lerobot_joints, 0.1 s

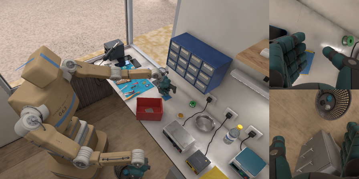R joints 51 14 61 16 -107 -82, 661 -242 1, 0 0 -100, 0 100 0, 156, tips 0 -96 181, 43 93 184, 14 93 184, -14 93 184, -43 93 184. L joints 59 34 34 -152 57 -34, 834 482 58, 58 9 -81, 77 -39 51, 44, tips 0 37 180, 43 -33 183, 14 -33 183, -14 -33 183, -43 -33 183. Torso joints 373. Camera 715 -584 1213, -13 66 -74, 98 19 -1
{"right_j1.pos": 51.1, "right_j2.pos": 14.1, "right_j3.pos": 61.5, "right_j4.pos": 15.5, "right_j5.pos": -106.7, "right_j6.pos": -81.8, "right_grip.pos": 100, "right_thumb_x.pos": 0.0, "right_thumb_y.pos": -95.8, "right_thumb_z.pos": 180.6, "right_index_x.pos": 42.7, "right_index_y.pos": 92.9, "right_index_z.pos": 183.7, "right_middle_x.pos": 14.2, "right_middle_y.pos": 92.9, "right_middle_z.pos": 183.7, "right_ring_x.pos": -14.2, "right_ring_y.pos": 92.9, "right_ring_z.pos": 183.7, "right_little_x.pos": -42.7, "right_little_y.pos": 92.9, "right_little_z.pos": 183.7, "left_j1.pos": 58.6, "left_j2.pos": 33.5, "left_j3.pos": 34.4, "left_j4.pos": -151.5, "left_j5.pos": 57.3, "left_j6.pos": -34.0, "left_grip.pos": 28, "left_thumb_x.pos": 0.0, "left_thumb_y.pos": 36.7, "left_thumb_z.pos": 180.1, "left_index_x.pos": 42.7, "left_index_y.pos": -32.7, "left_index_z.pos": 183.1, "left_middle_x.pos": 14.2, "left_middle_y.pos": -32.7, "left_middle_z.pos": 183.1, "left_ring_x.pos": -14.2, "left_ring_y.pos": -32.7, "left_ring_z.pos": 183.1, "left_little_x.pos": -42.7, "left_little_y.pos": -32.7, "left_little_z.pos": 183.1, "t1.pos": 373.1}

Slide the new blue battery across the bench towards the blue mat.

{"right_j1.pos": 51.0, "right_j2.pos": 14.1, "right_j3.pos": 61.7, "right_j4.pos": 15.5, "right_j5.pos": -106.7, "right_j6.pos": -81.7, "right_grip.pos": 100, "right_thumb_x.pos": 0.0, "right_thumb_y.pos": -95.8, "right_thumb_z.pos": 180.6, "right_index_x.pos": 42.7, "right_index_y.pos": 92.8, "right_index_z.pos": 183.7, "right_middle_x.pos": 14.2, "right_middle_y.pos": 92.8, "right_middle_z.pos": 183.7, "right_ring_x.pos": -14.2, "right_ring_y.pos": 92.8, "right_ring_z.pos": 183.7, "right_little_x.pos": -42.7, "right_little_y.pos": 92.8, "right_little_z.pos": 183.7, "left_j1.pos": 59.3, "left_j2.pos": 33.1, "left_j3.pos": 36.0, "left_j4.pos": -152.6, "left_j5.pos": 66.3, "left_j6.pos": -33.5, "left_grip.pos": 29, "left_thumb_x.pos": 0.0, "left_thumb_y.pos": 36.9, "left_thumb_z.pos": 179.9, "left_index_x.pos": 42.7, "left_index_y.pos": -34.0, "left_index_z.pos": 183.4, "left_middle_x.pos": 14.2, "left_middle_y.pos": -33.7, "left_middle_z.pos": 183.4, "left_ring_x.pos": -14.2, "left_ring_y.pos": -33.7, "left_ring_z.pos": 183.4, "left_little_x.pos": -42.7, "left_little_y.pos": -33.9, "left_little_z.pos": 183.4, "t1.pos": 373.1}
